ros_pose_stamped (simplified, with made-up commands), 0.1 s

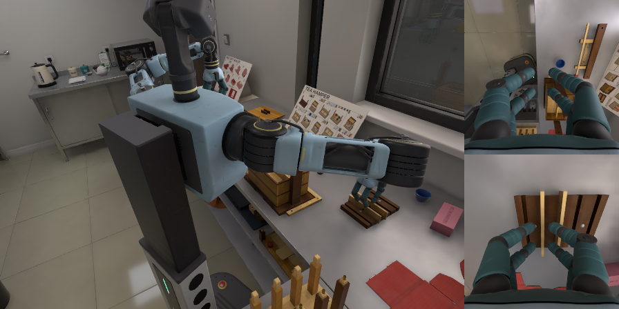R 481 -365 69, 0 -1 -100, 95 -32 0, 20, tips 18 -18 131, 19 18 131, -19 18 131, -19 -18 131. L 411 298 343, 0 0 -100, 94 -34 0, 20, tips 19 18 131, 19 -18 131, -19 -18 131, -19 18 131. Base. Camera -314 -538 753, 58 61 -54, 69 -72 -9
right_pose: {position: {x: 0.4809, y: -0.3646, z: 0.0695}, orientation: {x: 0.813, y: 0.582, z: -0.002, w: 0.002}}
right_gripper: {position: 0.0198}
right_thumb: {thumb_x: 0.0184, thumb_y: -0.0178, thumb_z: 0.1310}
right_index: {index_x: 0.0186, index_y: 0.0182, index_z: 0.1310}
right_middle: {middle_x: -0.0186, middle_y: 0.0181, middle_z: 0.1309}
right_ring: {ring_x: -0.0186, ring_y: -0.0179, ring_z: 0.1308}
left_pose: {position: {x: 0.4110, y: 0.2983, z: 0.3429}, orientation: {x: 0.819, y: 0.574, z: 0.001, w: 0.001}}
left_gripper: {position: 0.0201}
left_thumb: {thumb_x: 0.0187, thumb_y: 0.0180, thumb_z: 0.1309}
left_index: {index_x: 0.0186, index_y: -0.0182, index_z: 0.1309}
left_middle: {middle_x: -0.0186, middle_y: -0.0182, middle_z: 0.1307}
left_ring: {ring_x: -0.0186, ring_y: 0.0178, ring_z: 0.1311}
base: {forward: 0.0000, left: 0.0000, turn_left: 0.000}

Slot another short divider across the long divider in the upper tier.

right_pose: {position: {x: 0.4815, y: -0.3644, z: 0.0668}, orientation: {x: 0.813, y: 0.582, z: -0.002, w: 0.003}}
right_gripper: {position: 0.0190}
right_thumb: {thumb_x: 0.0184, thumb_y: -0.0163, thumb_z: 0.1310}
right_index: {index_x: 0.0186, index_y: 0.0163, index_z: 0.1310}
right_middle: {middle_x: -0.0186, middle_y: 0.0161, middle_z: 0.1309}
right_ring: {ring_x: -0.0186, ring_y: -0.0164, ring_z: 0.1308}
left_gripper: {position: 0.0199}
left_index: {index_x: 0.0186, index_y: -0.0184, index_z: 0.1313}
left_middle: {middle_x: -0.0186, middle_y: -0.0182, middle_z: 0.1308}
left_ring: {ring_x: -0.0186, ring_y: 0.0184, ring_z: 0.1312}
base: {forward: 0.0000, left: -0.0001, turn_left: 0.000}
